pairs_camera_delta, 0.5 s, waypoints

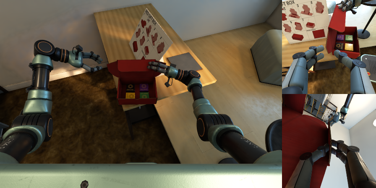R 51 -151 699, -96 -29 -2, 2 0 -100, 0, tips 0 -5 144, 12 9 146, -12 7 146. L -224 -159 689, 77 8 63, 20 91 -37, 25, tips 0 22 146, 12 -21 147, -12 -21 147. Base. Head 0 57. Camera 1531, 0 -54 -84

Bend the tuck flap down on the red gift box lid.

R: position x=+1 y=-1 z=-10 rotation rx=-18.7 ry=+0.8 rz=-0.7 thumb thumb_x=+0 thumb_y=+29 thumb_z=-19 index index_x=+0 index_y=-30 index_z=-17 middle middle_x=+0 middle_y=-23 middle_z=-13 | L: position x=+0 y=+0 z=+0 grip=+1 thumb thumb_x=+0 thumb_y=+0 thumb_z=+0 index index_x=+0 index_y=+0 index_z=+0 middle middle_x=+0 middle_y=+0 middle_z=+0 | base forward=+0 left=+0 turn_left=+0.0 | head pan=-0.1 tilt=+0.0
